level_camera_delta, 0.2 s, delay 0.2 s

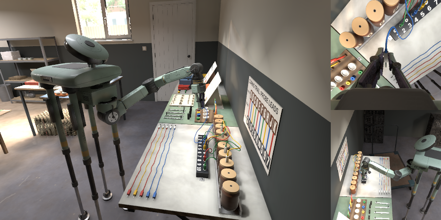R 219 463 1199, 11 98 -15, -79 0 -62, 11. Base. Camera 1501, -1 38 93, 100 3 0

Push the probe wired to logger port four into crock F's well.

R541461451482475482489 B500500500
